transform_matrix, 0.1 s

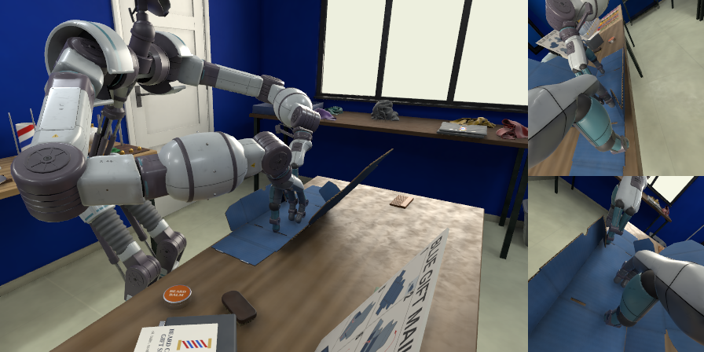R 664 -174 25, -1 -4 -100, 36 93 -4, 68, tips 22 14 153, 30 102 154, 6 102 154. L 633 40 39, 1 -2 -100, -4 100 -2, 51, tips 22 -9 153, 21 -108 155, 9 -54 93. Base. Camera 853 -1024 461, -27 90 -33, 96 29 1
right matrix: -0.933 0.359 -0.009 0.664 0.359 0.932 -0.038 -0.174 -0.006 -0.039 -0.999 0.025; gripper: 0.068; thumb: 0.022 0.014 0.153; index: 0.030 0.102 0.154; middle: 0.006 0.102 0.154
left matrix: -0.999 -0.038 0.005 0.633 -0.038 0.999 -0.019 0.040 -0.005 -0.019 -1.000 0.039; gripper: 0.051; thumb: 0.022 -0.009 0.153; index: 0.021 -0.108 0.155; middle: 0.009 -0.054 0.093
base: 0.000 0.000 0.000

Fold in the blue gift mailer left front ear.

right matrix: -0.933 0.359 -0.026 0.662 0.360 0.930 -0.075 -0.177 -0.002 -0.079 -0.997 0.011; gripper: 0.070; index: 0.030 0.106 0.155; middle: 0.006 0.102 0.155
left matrix: -0.999 -0.036 0.002 0.634 -0.036 0.999 -0.020 0.040 -0.002 -0.020 -1.000 0.038; middle: 0.009 -0.055 0.092
